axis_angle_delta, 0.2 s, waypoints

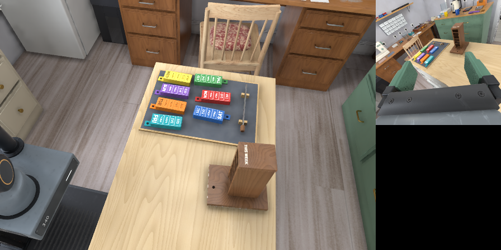R 325 -122 374, 72 69 -9, 67 -73 -15, 94. Base. Camera 693 -182 809, -11 55 -83, 98 21 1

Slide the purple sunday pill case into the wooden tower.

position: 0.1 0.0 0.0
base: 5.2 0.0 1.2
